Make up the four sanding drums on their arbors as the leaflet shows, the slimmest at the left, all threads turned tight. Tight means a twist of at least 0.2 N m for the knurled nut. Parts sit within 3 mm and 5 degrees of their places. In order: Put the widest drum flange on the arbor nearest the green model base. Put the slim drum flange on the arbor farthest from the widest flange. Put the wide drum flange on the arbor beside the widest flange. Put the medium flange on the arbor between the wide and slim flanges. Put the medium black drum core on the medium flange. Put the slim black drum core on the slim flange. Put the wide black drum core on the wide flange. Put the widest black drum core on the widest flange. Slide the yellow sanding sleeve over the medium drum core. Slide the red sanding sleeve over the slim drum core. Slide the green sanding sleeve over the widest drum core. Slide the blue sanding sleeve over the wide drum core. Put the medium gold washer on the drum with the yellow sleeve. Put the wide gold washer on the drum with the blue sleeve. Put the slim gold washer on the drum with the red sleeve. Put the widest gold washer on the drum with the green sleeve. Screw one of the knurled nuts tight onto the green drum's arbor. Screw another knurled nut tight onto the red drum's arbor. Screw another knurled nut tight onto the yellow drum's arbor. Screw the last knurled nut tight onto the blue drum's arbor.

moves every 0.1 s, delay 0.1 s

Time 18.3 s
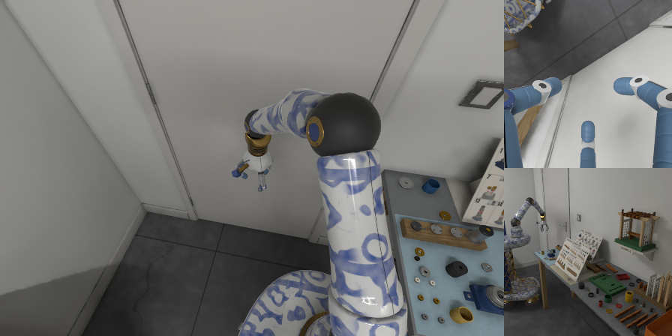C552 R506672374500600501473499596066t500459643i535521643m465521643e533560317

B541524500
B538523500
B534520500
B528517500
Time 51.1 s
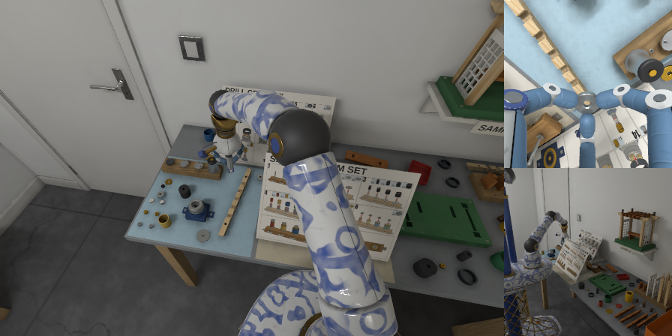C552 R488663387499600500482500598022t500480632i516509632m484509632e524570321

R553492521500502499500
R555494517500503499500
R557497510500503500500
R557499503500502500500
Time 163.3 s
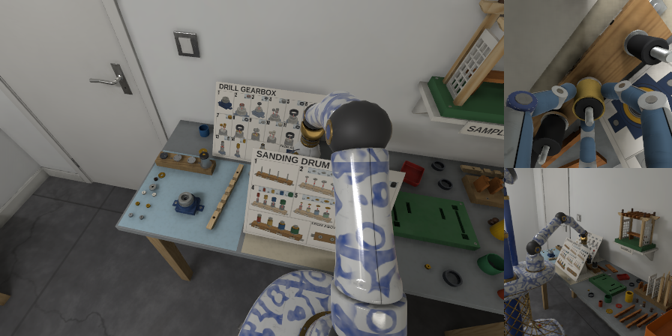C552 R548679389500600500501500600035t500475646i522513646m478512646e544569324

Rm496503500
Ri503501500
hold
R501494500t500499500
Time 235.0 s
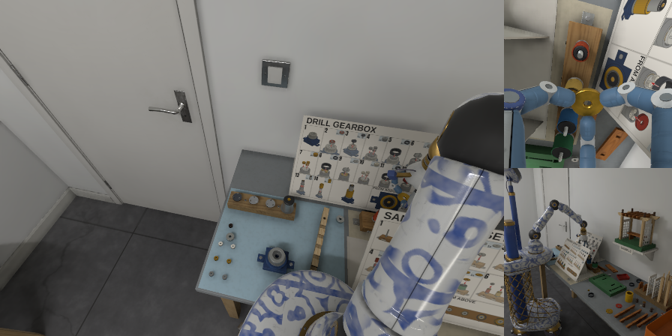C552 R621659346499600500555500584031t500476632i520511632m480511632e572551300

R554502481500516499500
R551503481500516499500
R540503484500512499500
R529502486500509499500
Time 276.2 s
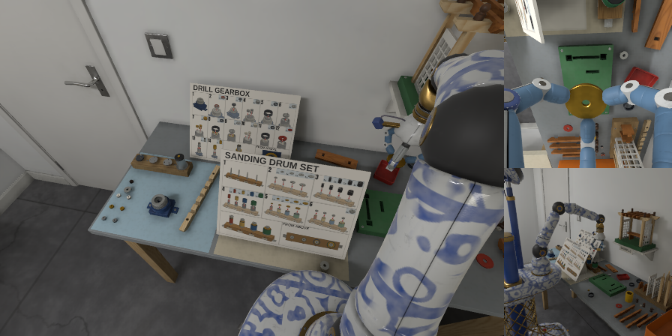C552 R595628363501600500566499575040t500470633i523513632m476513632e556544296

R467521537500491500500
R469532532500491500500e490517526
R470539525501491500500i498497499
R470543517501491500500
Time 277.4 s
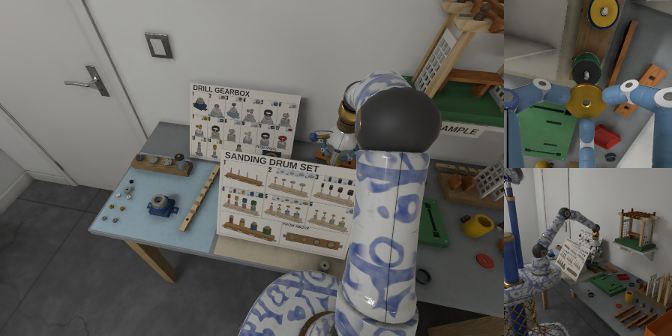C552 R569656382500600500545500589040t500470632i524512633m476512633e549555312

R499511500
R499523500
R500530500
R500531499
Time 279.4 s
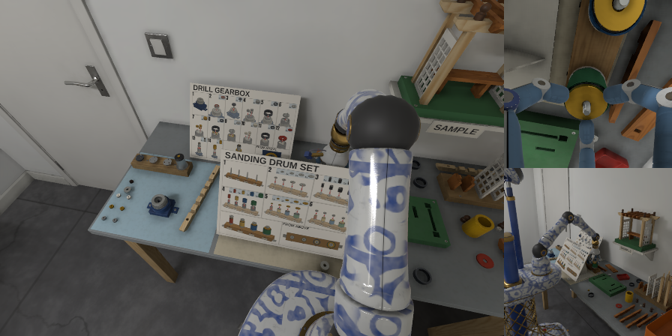C552 R568676381500600500545500590045t500468635i526513633m474513632e550564319

Rt500494505i506504505m495504505
Rt500497501i504504504
Rt500501498
hold
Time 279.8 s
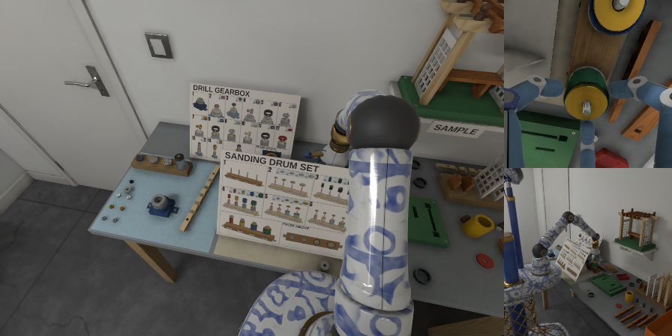C552 R568676381500600500545500590058t500462640i532517637m468517637e550564319

hold
R500495500
R500487500
R501476500501499500500
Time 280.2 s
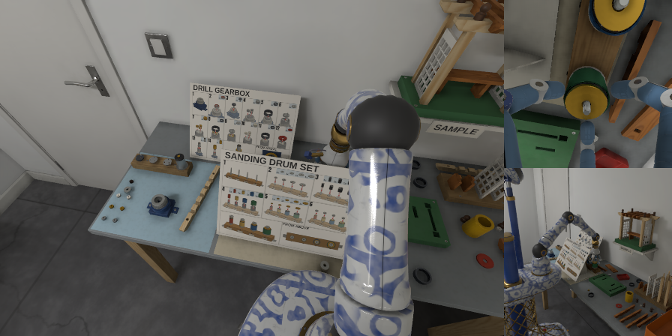C552 R568674381500600500545500590057t500463638i532518638m468518637e550562318

R502467500501497500500
R507468499502495500500
R513480500502495499500
R523494500502494499500
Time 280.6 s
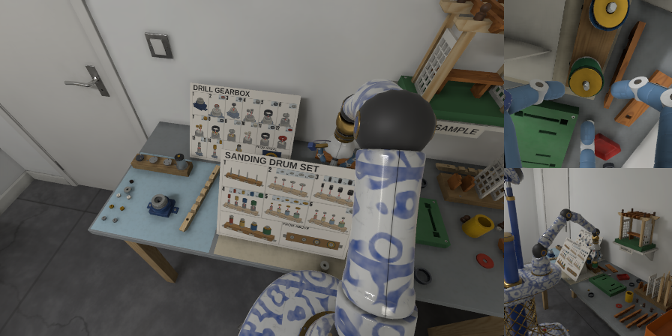C552 R570662381500600503540498592057t500463638i532518638m468518637e551557313

R535506500503493499500
R544512498504492499500
R549514497505491499500
R550514496505490498500
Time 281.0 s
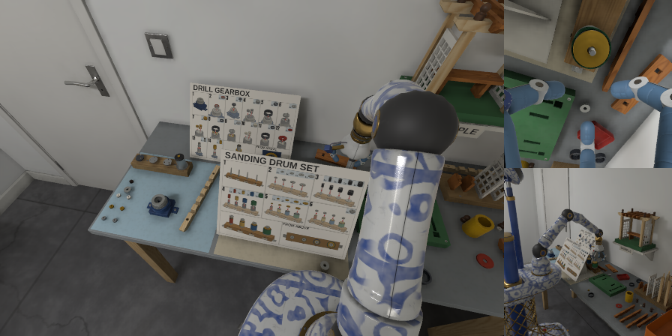C552 R586665381501600507530493595057t500463638i532518638m468518637e561559313

R551514496505490498500
R544511498504491498500
R535507499503493498500
R522503500502496498500
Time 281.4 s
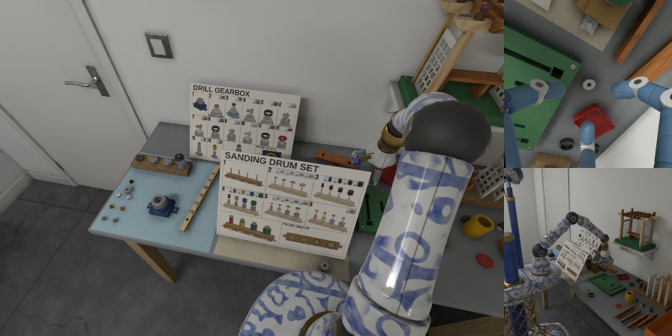C552 R605670381501599514516486598057t500463638i532518638m468518637e572563313

R510501499
R502500500
hold
hold
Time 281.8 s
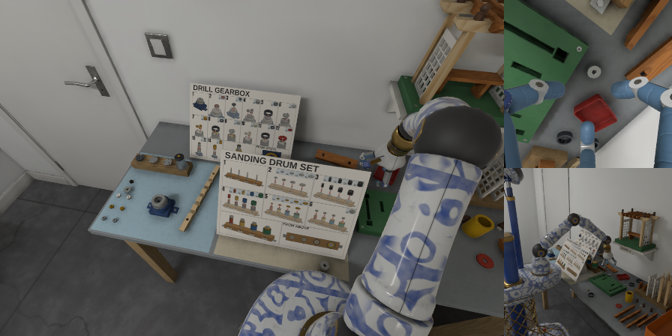C552 R609671381502599515514485598057t500463638i532518638m468518637e574563313

hold
Rt500500506i494497503m506497503
Rt500504507
Rt500504507i494497503m506497503
Rt500515499i494497502m506497502
Rt500523489i495497502m505497502
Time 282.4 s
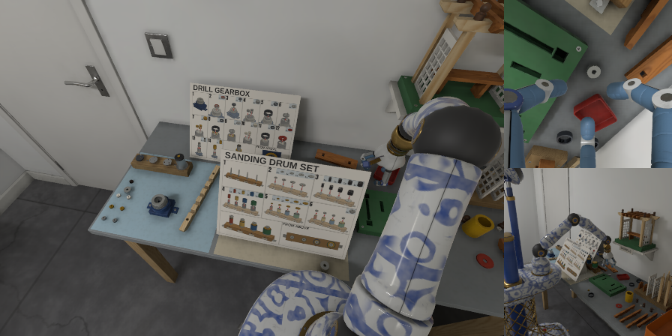C552 R609671381502599515514485598047t500467646i526515641m474515641e574563313

Rt500524488i497498503m503498503
Rt500520488i500500503m500500503
Rt500515493i502501503m498501503
Rt500513495i503502503m497502503
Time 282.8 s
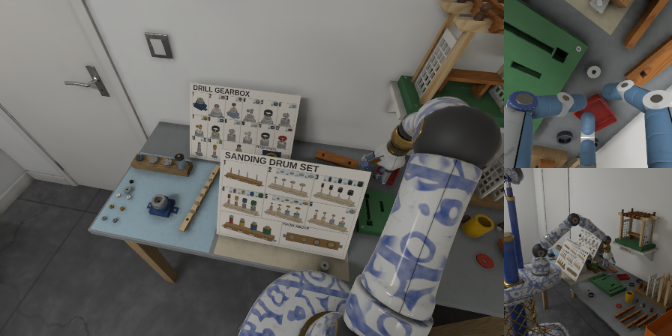C552 R609671381502599515514485598024t500495632i523514644m477513644e574563313

Rt500512495i502501502
Rt500512494
Rt500512492
R500501500t500512486
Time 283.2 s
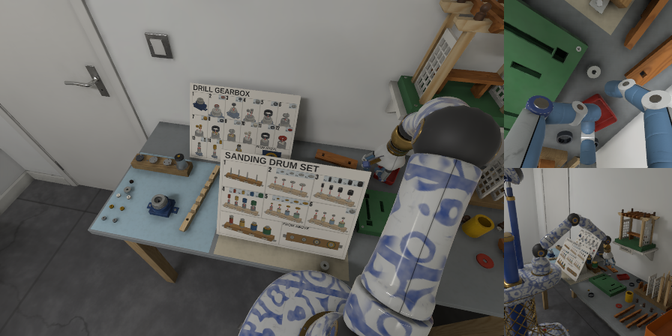C552 R609671381502599515514485598032t500511625i526515647m474515647e574563313

R499509500t500513485
R499518500501500501500t500511486
R499526501t500507490
R499530502t500503493
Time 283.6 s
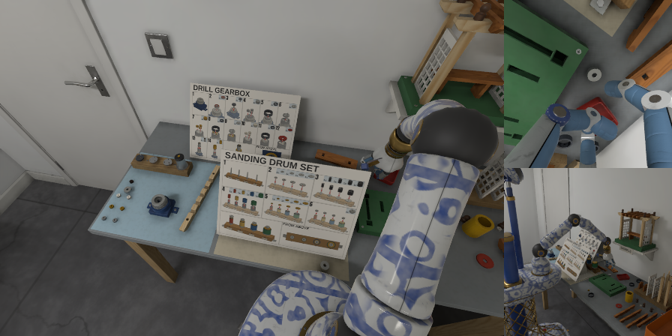C552 R609676381502599516514484598042t500526608i526515647m474515647e575567315

R499531505t500501495
R499529507t500500496
R500524507t500500497
R500519505
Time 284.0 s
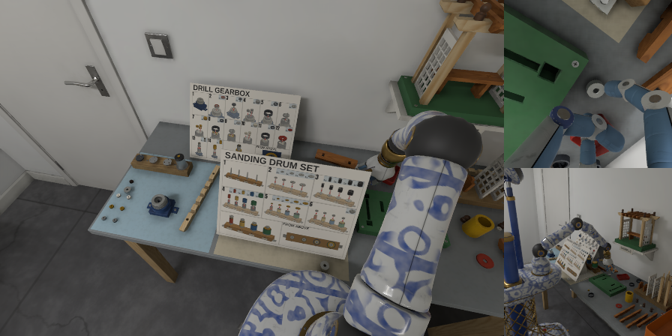C552 R608688383501599515514485598043t500528601i526515647m474515647e577575320

R500513502
R500509501t500501501
Rt500501502
R500501500
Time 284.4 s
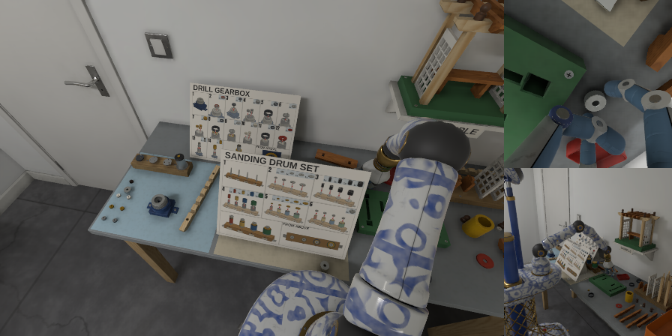C552 R609694384501599515514484598043t500528601i526515647m474515647e578578322

hold
hold
Ri492495500m508496500
Ri494496501m506497501
Ri494496501m506497501
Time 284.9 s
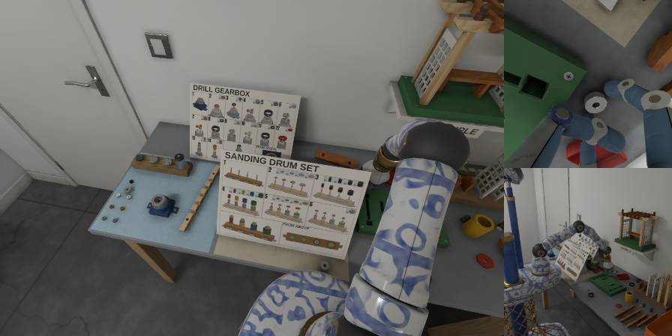C552 R609694384501599516514484598039t500529602i523513647m477513647e578578321

Ri494496501m506496501
Ri492496500m506496501
Ri493497500m506496501
Ri491497499m507497500
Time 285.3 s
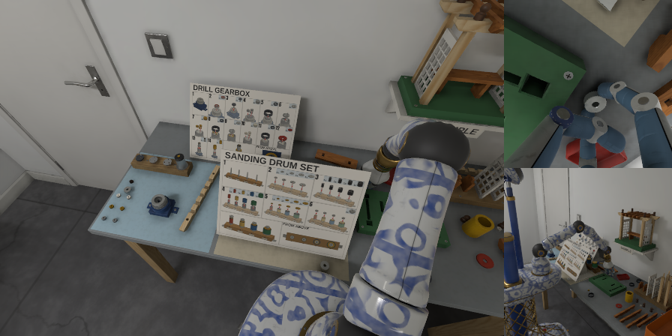C552 R609694384502599516514484598033t500529602i519510649m480511650e578577321

Ri490497498m509497499
hold
hold
R500497499m509497497
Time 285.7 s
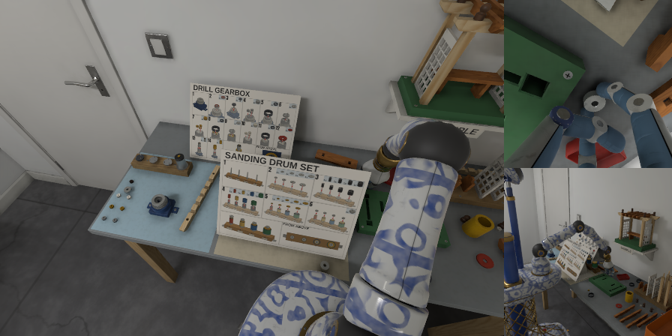C552 R609693384502599516514484598032t500529602i518509650m480510651e578577321

R500491498
R500482495
R500473491
R500466490
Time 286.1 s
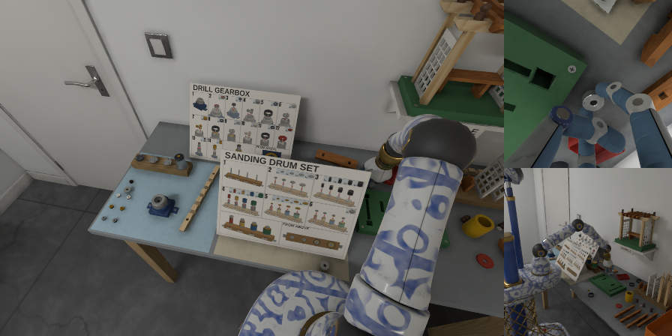C552 R608687382502599516514484598031t500529602i518509650m480509651e577572318

R500463491
R500466493
R500472495
R500484497
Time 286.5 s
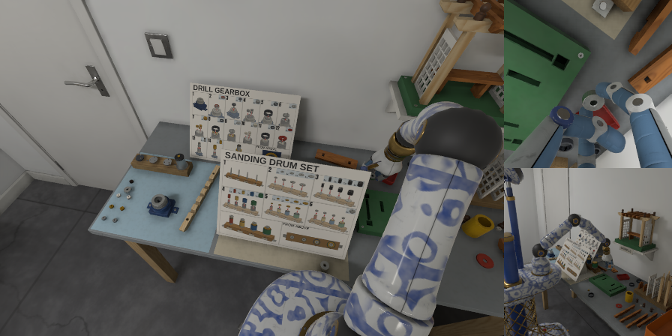C552 R608673379502599516514484598031t500529602i518509650m480509651e574563312

R500494499
hold
hold
R507500490499500499500
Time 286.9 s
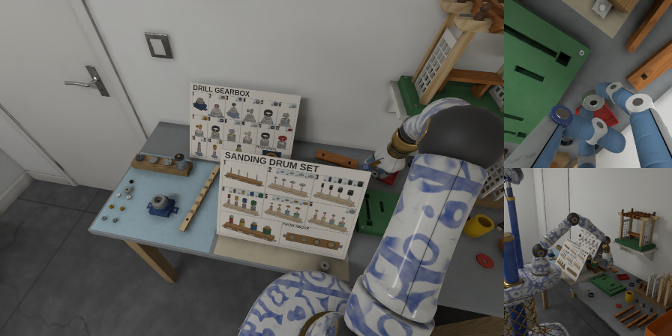C552 R608671379501599516514484598031t500529602i518509650m480509651e574562312

R515500479499501499500e502494493
R524499467500502500500
R529500460500502500500
R533500455500503500500
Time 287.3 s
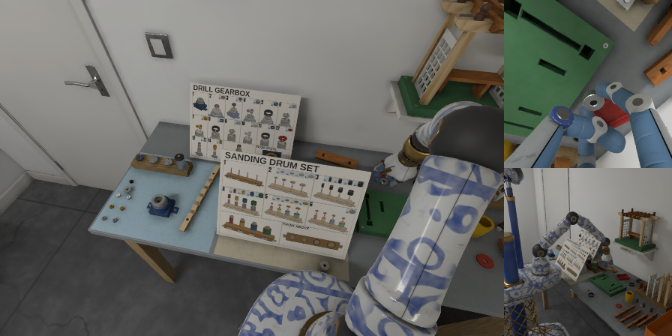C552 R618671367503599515516484597031t500529602i518509650m480509651e578559306

R533500454499503500500
R533499455499503500500
R533500454499503500500
R532500455500503500500
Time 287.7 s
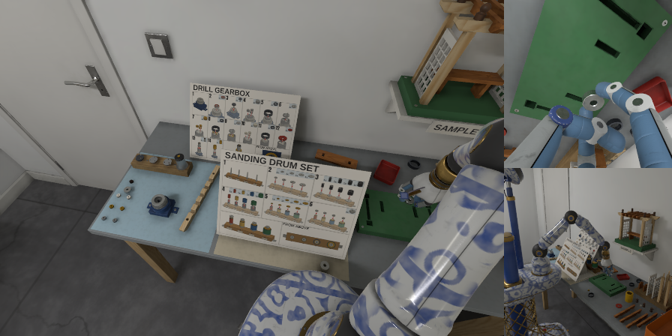C552 R632671348503599515520485597031t500529602i518509650m480509651e585555297

R532500455500503500500
R533500454499503500500
R533499455499502500500
R533499455500502500500
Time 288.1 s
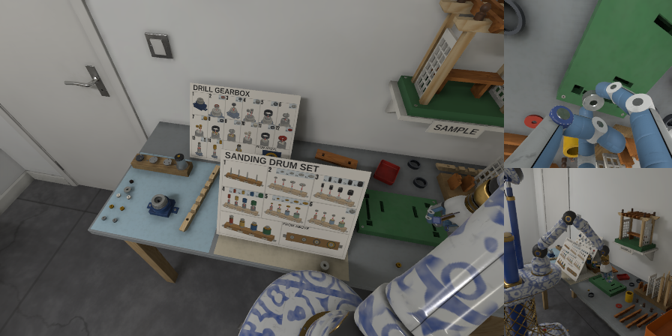C552 R646671329504599515524485596031t500529602i518509650m480509651e592555288

R533500454500503500500
R532500455499503500500
R530500458499503500500
R525499465500503499500
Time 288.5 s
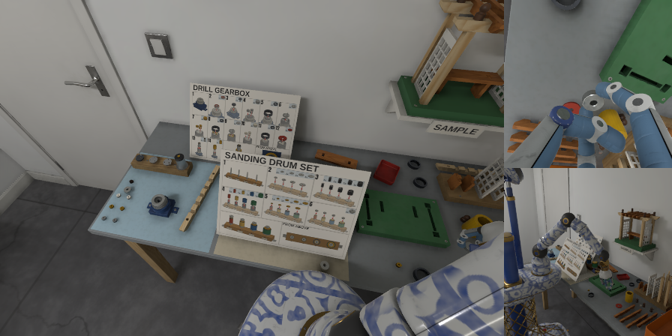C552 R659671310504599514528485595031t500529602i518509650m480509651e599556279

R518499474500502499500
R509500487
R503500496
hold
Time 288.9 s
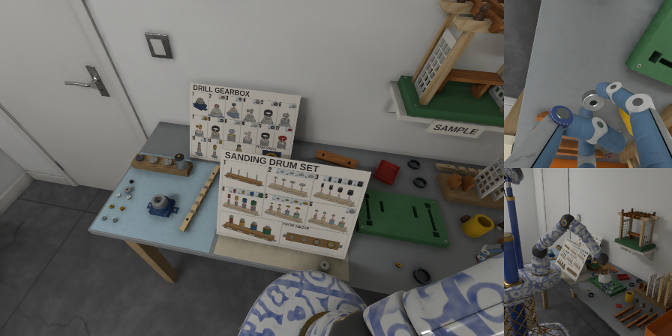C552 R664671303505599514529485594031t500529602i518509650m480509651e601557276

hold
B500501500
B500506500
B500514500
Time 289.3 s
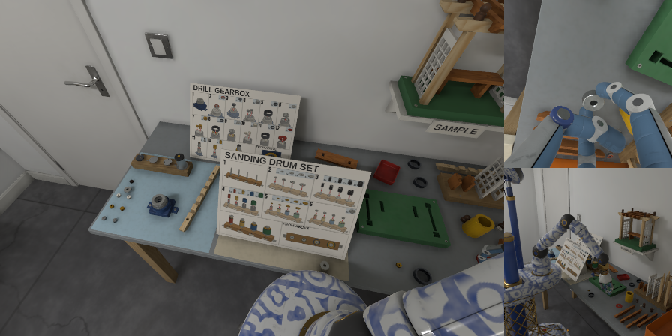C552 R664671303505599514529485594031t500529602i518509650m480509651e601557276

B500523500
B500533500
B500541499
B500548499
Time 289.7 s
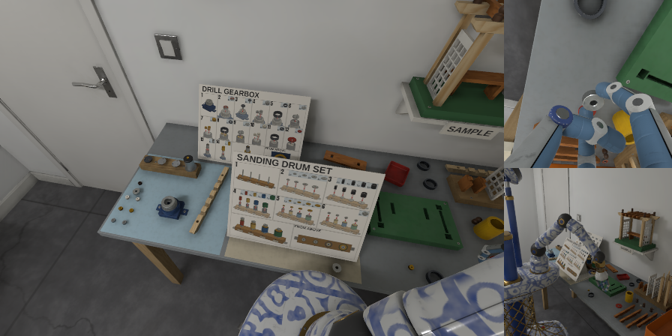C552 R664671303505599514529485594031t500529602i518509650m480509651e601557276

B499552500
B499554500
B500556499
B500554499
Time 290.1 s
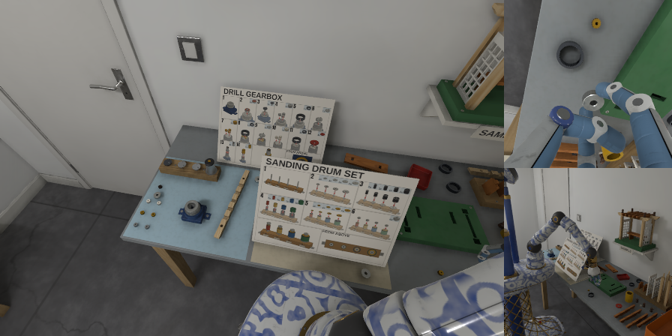C552 R664671303505599514529485594031t500529602i518509650m480509651e601557276

B500551500
B500545500
B500539499
B500531499
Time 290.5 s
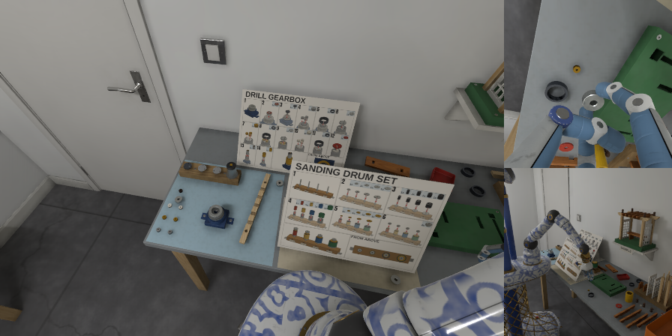C552 R664671303505599514529485594031t500529602i518509650m480509651e601557276

B500521500
B500511500
hold
hold
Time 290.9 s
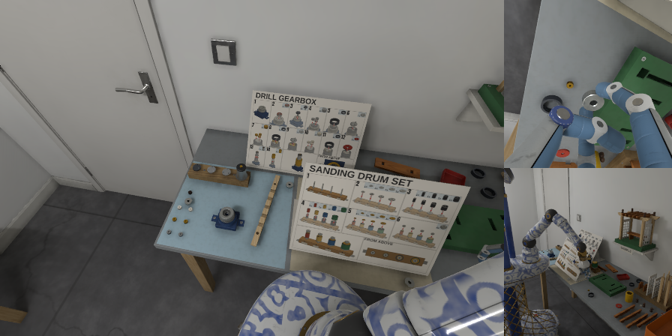C552 R664671303505599514529485594031t500529602i518509650m480509651e601557276

hold
hold
R495500500
R491500501
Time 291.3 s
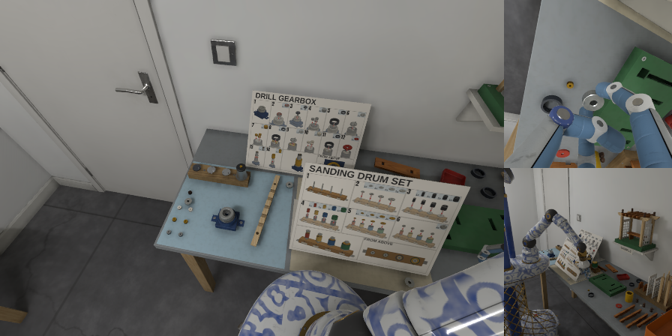C552 R663671303505599514529485594031t500529602i518509650m480509651e601557276

R488500501501499501500
R490500501
R494500500
hold
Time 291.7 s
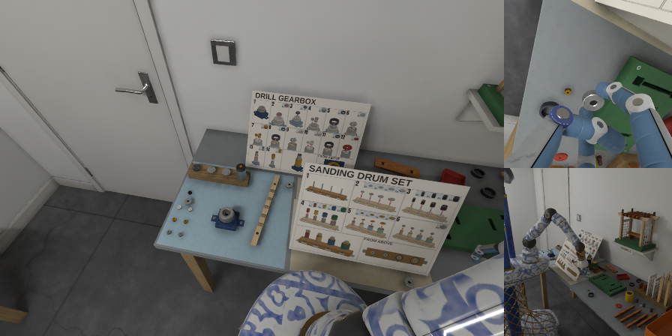C552 R660671304504599515529484594031t500529602i518509650m480509651e599555275

hold
hold
R499513500
R498527500499500500500
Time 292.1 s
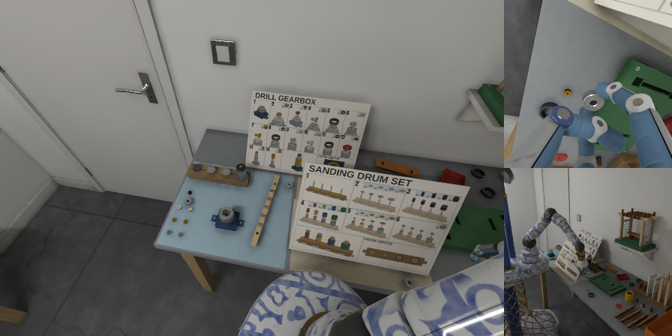C552 R659673304504599515529484595031t500529602i518509650m480509651e600556276

R499539500
R500542500
R500536500
R500525500
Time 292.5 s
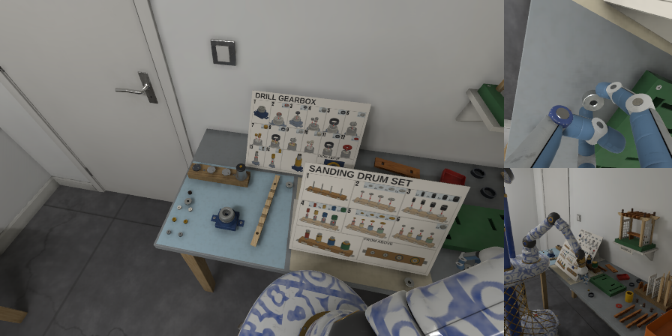C552 R659689304504599514529486595031t500529602i518509650m480509651e607565278

R499515500
R499509499
R500504500
R500503500
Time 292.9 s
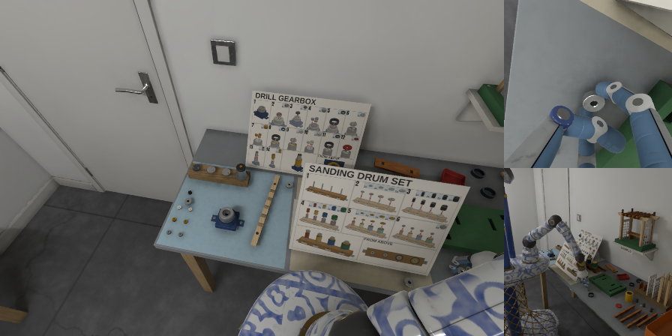C552 R659693304504599514529485595031t500529602i518508650m480508651e610567278

R500503500500500500500
hold
Ri508504500m494504500
Ri507504500m492505500
Ri507504499
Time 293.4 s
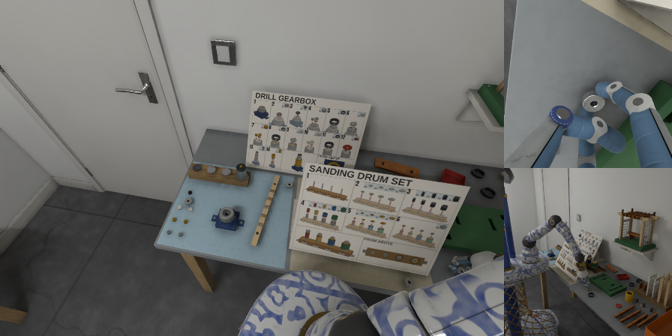C552 R659694304505599515529485595033t500529602i520509650m479509650e610567278

Ri509506500m489506501
Ri511507502m489505502
hold
Ri502501502m497500502
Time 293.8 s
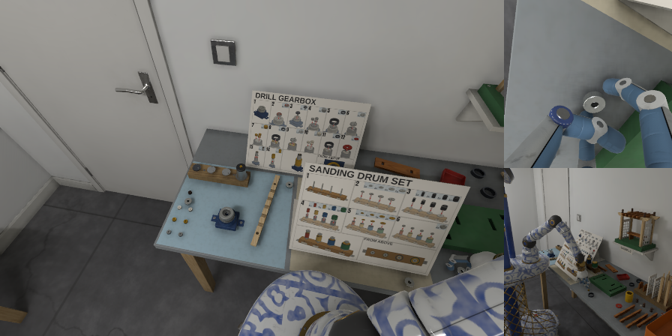C552 R659694304505599514529485595046t500529602i529515650m472514650e610567278

Ri495496501m504496501
Ri494495501m505495501
Ri494495501m506495501
Ri491495500m510494499
